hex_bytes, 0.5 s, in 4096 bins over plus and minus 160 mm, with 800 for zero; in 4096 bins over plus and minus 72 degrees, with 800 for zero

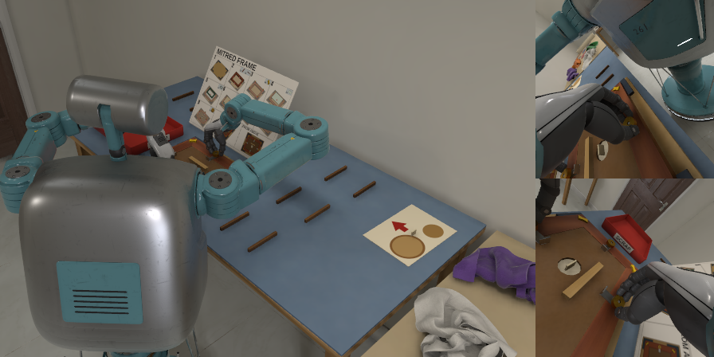R -166 922 1443, 0 100 0, -69 0 72, 17, tips 10 31 124, 24 63 125, 6 62 124. L -313 924 1306, -1 100 0, -70 0 72, 17, tips 19 -31 124, 24 -63 125, 5 -63 125. Base. Camera 973, 0 58 81, 100 0 0

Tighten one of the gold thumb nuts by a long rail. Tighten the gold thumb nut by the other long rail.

8057FA7FA801800A75CEA7A377881B81084D8168028468147F98007FA809802A6FCF484C89182580D7BA8077F47CF80B800800800
